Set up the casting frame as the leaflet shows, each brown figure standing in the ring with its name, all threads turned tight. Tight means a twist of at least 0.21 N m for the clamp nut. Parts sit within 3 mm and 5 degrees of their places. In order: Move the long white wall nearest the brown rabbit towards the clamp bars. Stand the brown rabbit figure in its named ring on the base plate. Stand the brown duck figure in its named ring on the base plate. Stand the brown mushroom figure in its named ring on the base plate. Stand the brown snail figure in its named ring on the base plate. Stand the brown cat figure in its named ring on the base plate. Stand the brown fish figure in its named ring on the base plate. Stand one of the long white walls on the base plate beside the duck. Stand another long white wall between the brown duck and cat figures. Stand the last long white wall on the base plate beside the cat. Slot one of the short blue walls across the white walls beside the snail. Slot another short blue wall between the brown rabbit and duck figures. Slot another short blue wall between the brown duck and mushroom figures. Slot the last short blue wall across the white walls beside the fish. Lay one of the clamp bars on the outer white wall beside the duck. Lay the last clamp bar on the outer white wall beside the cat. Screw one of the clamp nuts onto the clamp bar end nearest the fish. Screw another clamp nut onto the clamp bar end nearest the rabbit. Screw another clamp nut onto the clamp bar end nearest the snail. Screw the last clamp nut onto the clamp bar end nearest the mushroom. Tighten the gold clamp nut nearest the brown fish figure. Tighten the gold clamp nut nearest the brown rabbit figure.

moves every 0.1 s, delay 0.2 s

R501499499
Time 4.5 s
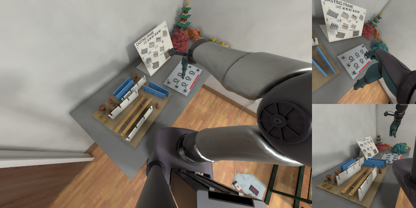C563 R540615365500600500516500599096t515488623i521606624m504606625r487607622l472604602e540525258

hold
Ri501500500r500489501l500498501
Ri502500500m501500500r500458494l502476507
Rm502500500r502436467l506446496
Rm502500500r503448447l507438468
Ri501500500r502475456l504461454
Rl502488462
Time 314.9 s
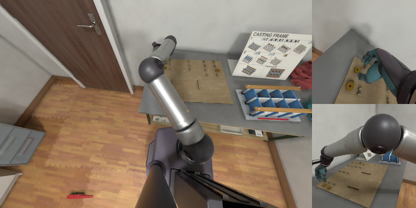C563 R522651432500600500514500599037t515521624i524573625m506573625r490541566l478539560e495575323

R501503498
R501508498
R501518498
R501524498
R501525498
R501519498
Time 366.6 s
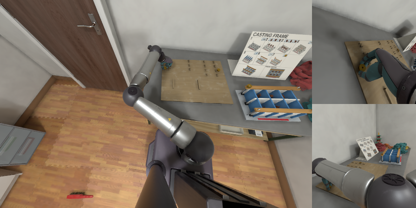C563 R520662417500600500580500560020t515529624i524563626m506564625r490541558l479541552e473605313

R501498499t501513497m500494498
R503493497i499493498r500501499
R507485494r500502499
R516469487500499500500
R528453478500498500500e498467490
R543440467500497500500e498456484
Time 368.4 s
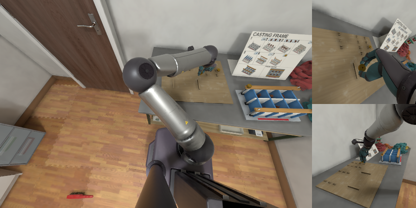C563 R577631371499600500570500572020t515529625i524563625m506564625r490543556l478542551e487559303

R571500443500495500500e569460495
R571500444500494500500e570467495
R571500444500494499500e570474496
R571499444500494499500e568482499
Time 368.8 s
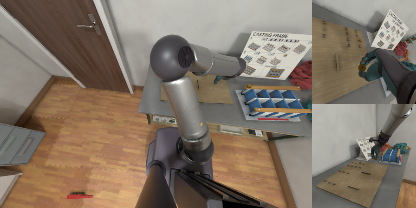C563 R599632354499600500566500575020t515529624i524563626m506564625r490543556l478542551e507543301

R571499444500495499500e566490504
R571498444500495499500e566498509
R571499444500495499500e567504512
R570499444500495500500e568510513
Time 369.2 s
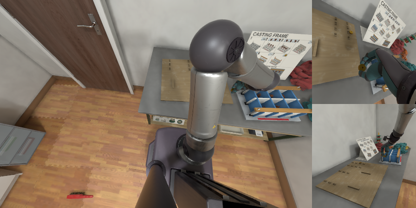C563 R621632336499600500561500579020t515529624i524563626m506564625r490543556l478542551e529536301

R567500446500495500500e568514512
R559500452500496500500e562515508
R548500460500497499500e552514504
R533500472e537511501
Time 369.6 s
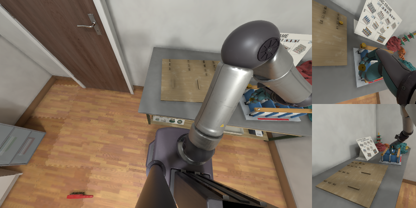C563 R642632319499600500556500583020t515529624i524563626m506564625r490543556l478542551e550539305

R520500482500499499500e523507500
Re512504500
hold
hold
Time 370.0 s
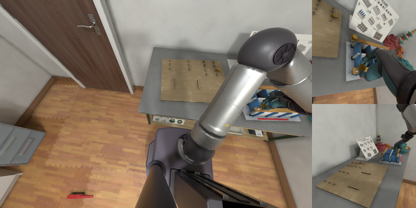C563 R653632311500600500554500584020t515529624i524563626m506564625r490543556l478542551e563543306

R500499498500500500500
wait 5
R498499499
hold
hold
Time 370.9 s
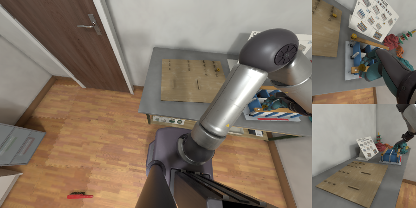C563 R653632310500600500554500584020t515529624i524563626m506564625r490543556l478542551e565543305

hold
R499500499
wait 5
R496502499501499500500
R493505498
R491506498
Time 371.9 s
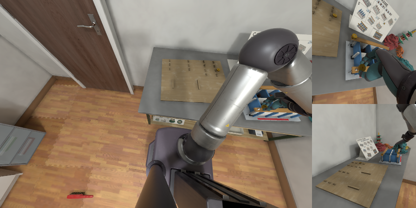C563 R653632310500600500554500584020t515529624i524563626m506564625r490543556l478542551e564543305

R493506498
R495505499
hold
hold
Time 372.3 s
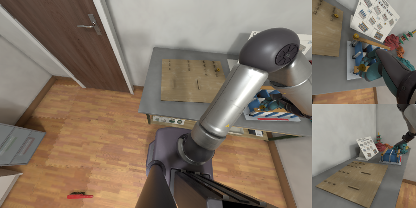C563 R651634310500600501554500584020t515529624i524563626m506564625r490543556l478542551e564542305

hold
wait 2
R500501499
R501502499
R501503499
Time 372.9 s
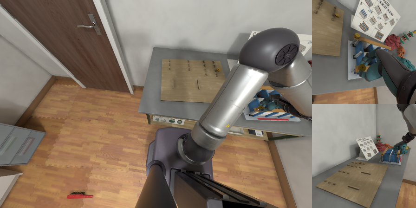C563 R650635310500600500554500584020t515529624i524563626m506564625r490543556l478542551e564542305

R501502499
R500503499
R500503499
R499503499
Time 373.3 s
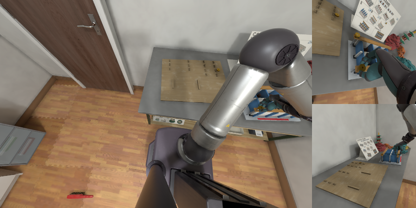C563 R651636310500600500553500584020t515529624i524563626m506564625r490543556l478542551e565543305

R499503499
R499503499
hold
hold
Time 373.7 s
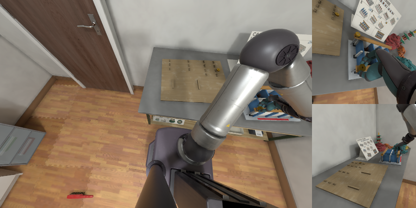C563 R651637310500600501554500584020t515529624i524563626m506564625r490543556l478542551e565543305

hold
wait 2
R499500499500521500500e480500508
R499499499499542500500
R499498500499557500500e449509529
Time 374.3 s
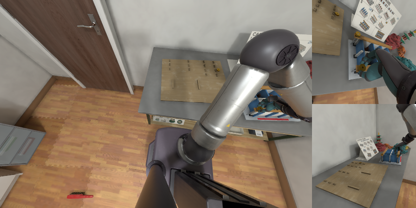C563 R651638310500600501554500584020t515529624i524563626m506564625r490543556l478542551e565543305

R499498500500562500500t503513497m499493497
R500498500500561499500e448541554
R499498500500560498500
R499498500500558498500e458581568
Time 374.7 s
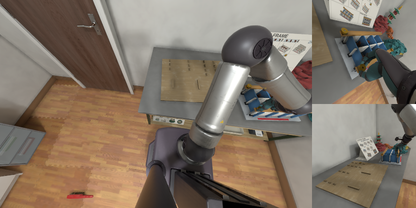C563 R651638310498600500587502549020t514529624i524563625m506565625r490543556l478542551e553545313

R499499500499558498500
R499500499499560499500
R499500499499564499500e501596541
R499500498499568499500
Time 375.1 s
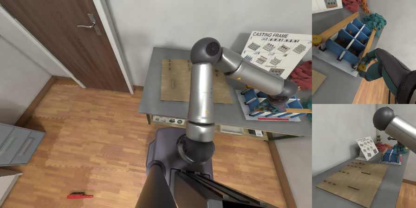C563 R651638310499600501599501487020t515529625i524563626m505564625r490543556l478542551e541566332

R499500498499571499500e533571518
R499500499499572500500
R499500499499572500500t502511497e559535500
R500500499499561500500t501505499i499496499m500497499
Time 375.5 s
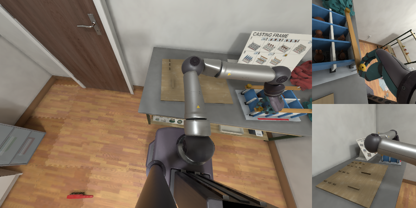C563 R651637310500600501568501427020t515530625i524564626m505564625r490543556l478542551e543593343

R500500499499543501500t500499500i500501500m500501500
R499499499499510501500t500498500i500503500m500503500
R499498499500473501500t500496500i500505500m500504500e477494503
R498497498500444500500t500493500i500508500m500507500r500498502l500499502e450485505
